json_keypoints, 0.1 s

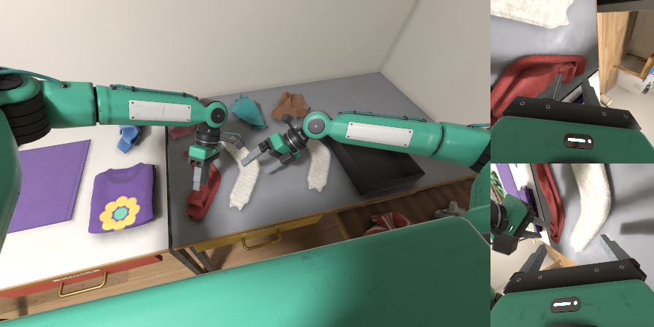R 481 -132 882, -2 74 -67, 11 -67 -74, 109. L 467 44 866, -52 31 -80, -69 41 60, 40. Base. Head -12 54. Camera 127 -17 1409, 57 -12 -81, -21 -98 0
{"right": {"points": [482.6, -220.6, 962.5, 473.6, -88.9, 929.1, 487.7, -175.0, 834.3]}, "left": {"points": [529.3, 7.3, 962.2, 446.8, 56.4, 884.3, 487.8, 32.1, 848.4]}, "base": [0.0, 0.0, 0.000], "head": [-0.211, 0.942]}

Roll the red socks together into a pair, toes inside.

{"right": {"points": [482.6, -220.7, 961.8, 473.6, -89.0, 928.4, 487.7, -175.1, 833.5]}, "left": {"points": [513.5, 16.5, 978.7, 439.9, 60.5, 889.2, 486.6, 32.8, 858.8]}, "base": [0.1, 0.0, 0.000]}
